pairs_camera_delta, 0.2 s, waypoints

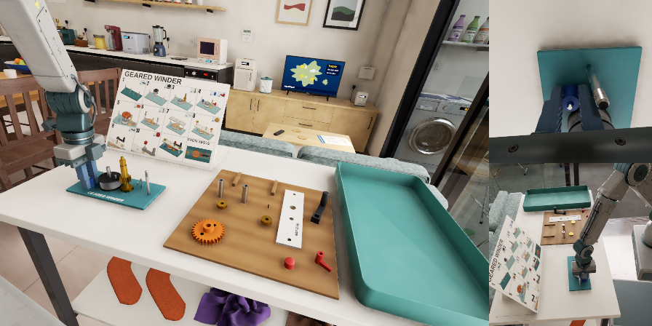R -419 50 644, -9 88 46, 19 -44 88, 17. Camera 406, 10 -88 -46

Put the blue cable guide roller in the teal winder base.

position x=+0 y=+0 z=-1 grip=+15
